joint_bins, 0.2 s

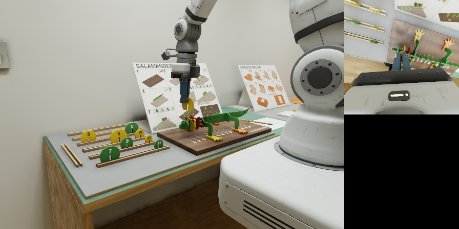R joints -1 16 124 1 40 -19, 474 9 159, 0 1 -100, 32 -95 -1, 4. Torso joints 546. Base. Camera -97 521 293, 76 -61 -24, -62 -78 2

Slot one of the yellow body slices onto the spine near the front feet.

145 127 130 127 126 142 0 128 128 128 128
